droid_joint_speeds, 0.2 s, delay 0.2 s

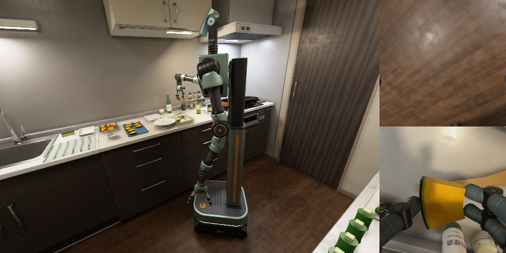R joints 17 65 80 63 -103 -72, 439 -608 1044, -2 0 -100, 47 88 -1, 42, tips 0 -30 145, 12 29 147, -12 29 147. L joints -17 6 43 -1 -20 1, 139 315 504, 10 9 -99, -100 4 -9, 126, tips 0 75 145, 12 -74 147, -12 -74 147. Torso joints 796. Base. Camera 24 1090 1359, 18 -92 -36, -98 -17 -6

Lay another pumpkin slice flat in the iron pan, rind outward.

[0.01, -0.01, 0.02, -0.02, -0.02, 0.02, 0.78, 0.000, 0.000, 0.000, 0.000, 0.000, 0.000, 0.000, 0.000, 0.000, 0.01, 0.01, -0.02, 0.03, 0.01, -0.03, 0.00, 0.000, 0.000, 0.000, 0.000, 0.000, 0.000, 0.000, 0.000, 0.000, 0.000, -0.172, -0.255, -0.53]
